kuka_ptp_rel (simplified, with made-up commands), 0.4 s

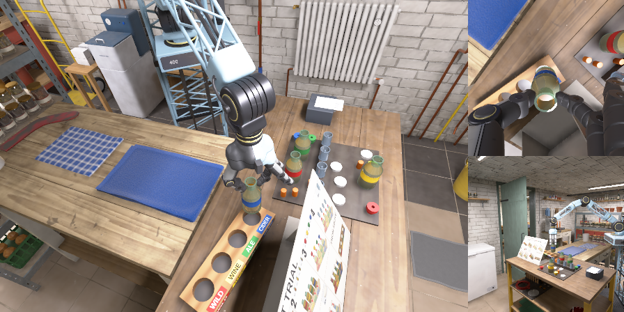R joints 7 48 22 80 -20 56 -75, 850 87 206, -1 0 -100, -8 100 0, 27, tips 0 -27 175, 30 102 174, 0 24 177, -30 102 174. Torso joints 647. Base. Camera 1252 -13 776, -67 10 -74, 24 97 -8

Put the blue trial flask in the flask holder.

PTP_REL {A1 0.25, A2 1.68, A3 -0.39, A4 -1.09, A5 -0.31, A6 -0.61, A7 -0.63}
GRIP(12.0)
